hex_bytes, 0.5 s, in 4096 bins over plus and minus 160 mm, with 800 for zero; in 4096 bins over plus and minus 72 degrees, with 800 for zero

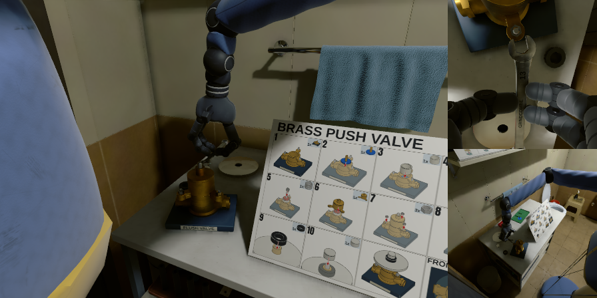R -46 362 761, -11 99 7, -92 -13 38, 6, tips 0 -16 158, 15 13 161, -15 13 161. Camera 1276, -2 42 91, 100 4 0

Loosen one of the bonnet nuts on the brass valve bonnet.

8147DC907800800800FFF800800800800800800800800800
